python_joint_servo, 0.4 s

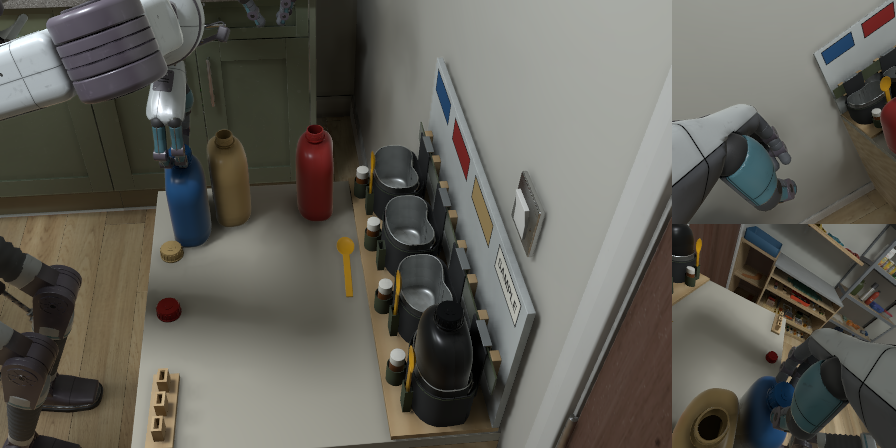R joints 144 11 -111 118 -66 101 14, 492 22 208, 1 1 -100, -8 -100 -1, 34, tips 21 31 153, 34 85 154, 9 85 153. L joints 120 85 -81 131 59 -71 57, 628 387 284, 15 2 -99, -98 -11 -15, 23, tips 21 -36 153, 29 -80 155, 5 -80 155. Torso joints 415. Base. Camera 817 -1060 1102, -2 71 -70, 100 4 1
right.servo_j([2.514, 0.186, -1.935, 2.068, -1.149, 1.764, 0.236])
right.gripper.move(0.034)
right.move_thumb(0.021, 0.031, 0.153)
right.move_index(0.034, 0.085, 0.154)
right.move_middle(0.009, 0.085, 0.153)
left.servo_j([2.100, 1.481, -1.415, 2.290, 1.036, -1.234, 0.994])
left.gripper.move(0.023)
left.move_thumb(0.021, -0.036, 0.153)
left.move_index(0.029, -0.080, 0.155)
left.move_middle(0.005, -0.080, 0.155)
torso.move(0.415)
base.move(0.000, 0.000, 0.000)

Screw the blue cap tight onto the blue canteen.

right.servo_j([2.482, 0.240, -1.992, 1.916, -0.824, 1.628, 0.730])
right.gripper.move(0.019)
right.move_thumb(0.025, 0.065, 0.142)
right.move_index(0.031, 0.068, 0.149)
right.move_middle(0.008, 0.070, 0.148)
left.servo_j([2.100, 1.480, -1.416, 2.287, 1.037, -1.233, 0.993])
left.move_index(0.029, -0.081, 0.155)
